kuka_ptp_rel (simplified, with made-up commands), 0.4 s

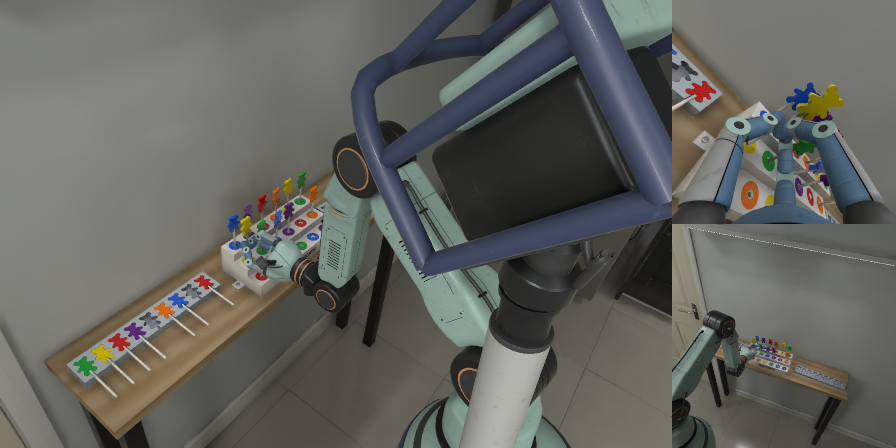R joints 8 43 128 -11 -84 66, 585 -39 127, 100 5 -8, 8 -90 43, 1, tips 0 -7 146, -7 -2 133, -8 7 146. Torso joints 291. Base. Camera -62 537 908, 44 -63 -64, -77 -63 9

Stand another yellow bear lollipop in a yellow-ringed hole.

PTP_REL {A1 0.61, A2 2.82, A3 -1.68, A4 -0.30, A5 -4.22, A6 0.08}
GRIP(0.0)
